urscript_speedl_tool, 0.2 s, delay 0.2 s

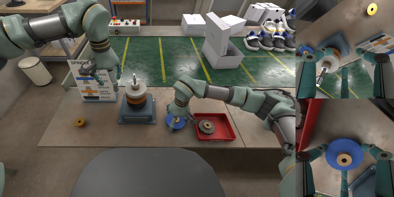R 141 576 334, 0 100 0, -100 0 -1, 92, tips 0 -56 147, 47 26 147, -47 25 147. L -148 362 386, 0 100 0, -100 0 -1, 66, tips 0 41 147, 36 -21 147, -35 -20 146. Base. Head 0 50. Camera 1384, 0 77 64, 100 0 0

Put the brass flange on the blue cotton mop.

speedl(in_tool([-0.024, 0.047, -0.237, 0.00, 0.00, 0.00]), a=5) # right
rq_move(115) # right
set_thumb([0.000, 0.000, 0.000]) # right
set_index([0.000, 0.000, 0.000]) # right
set_middle([0.000, 0.000, 0.000]) # right
speedl(in_tool([0.062, 0.207, 0.172, 0.00, 0.00, 0.00]), a=5) # left
rq_move(137) # left
set_thumb([0.000, 0.000, 0.000]) # left
set_index([0.000, 0.000, 0.000]) # left
set_middle([0.000, 0.000, 0.000]) # left
set_base([0.000, 0.000, 0.00])
set_head([0.00, 0.00])
